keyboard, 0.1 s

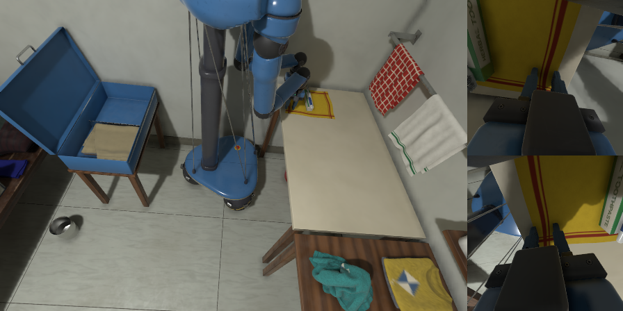R 431 922 1039, 0 100 0, 100 0 -4, 31. L 441 922 1178, 0 100 0, -100 0 4, 30. Base. Camera 1215, 8 81 58, 99 -10 0

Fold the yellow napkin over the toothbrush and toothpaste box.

R> x3
